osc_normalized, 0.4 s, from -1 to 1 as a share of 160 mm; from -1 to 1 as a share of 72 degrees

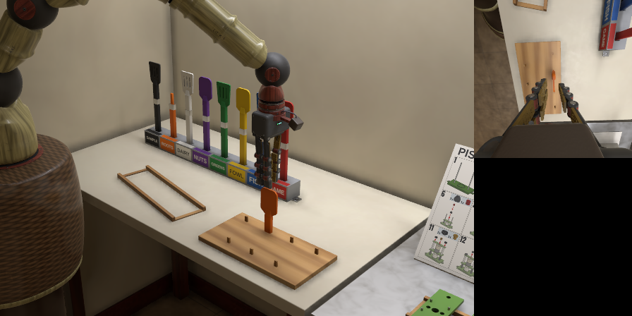R 455 -523 176, -1 1 -100, 100 -1 -1, 26. Base. Camera -670 -1440 889, 67 61 -42, 67 -74 0

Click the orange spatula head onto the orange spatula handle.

[0.015, 0.001, -0.181, 0.000, 0.000, 0.000, 0.61, 0.000, 0.000, 0.000]
